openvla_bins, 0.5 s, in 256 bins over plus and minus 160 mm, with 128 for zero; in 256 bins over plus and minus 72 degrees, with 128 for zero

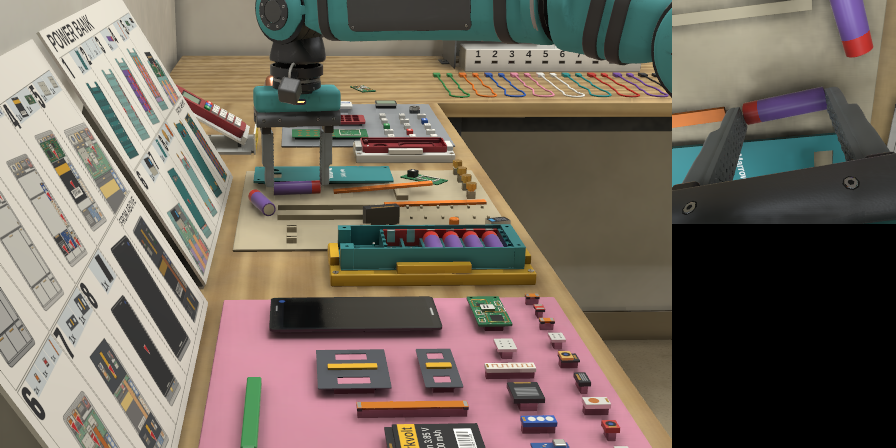R -53 -65 1342, -1 95 31, -99 4 -16, 64. Camera 1208, 1 -95 -31

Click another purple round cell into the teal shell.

134 84 100 128 120 125 125
